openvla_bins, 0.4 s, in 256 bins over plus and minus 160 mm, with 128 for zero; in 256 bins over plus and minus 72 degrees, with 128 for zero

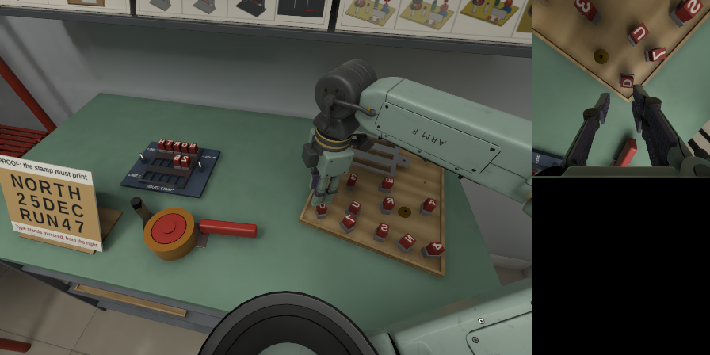R 117 29 552, 0 65 76, 23 74 -63, 34. Base. Head 12 49. Camera 1335, 0 -65 -76

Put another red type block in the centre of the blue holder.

138 135 129 128 135 136 72 128 128 128 128 128
